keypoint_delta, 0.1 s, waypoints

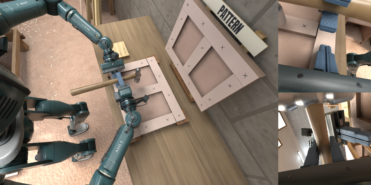R -66 517 324, -33 0 94, -1 100 0, 23. L -77 601 327, 29 53 -80, -94 0 -35, 1. Base. Camera 646, 4 90 43, 100 -5 0

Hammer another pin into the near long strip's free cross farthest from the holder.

R500499500499523499500478500 L500499500489502496511502504 B500500500
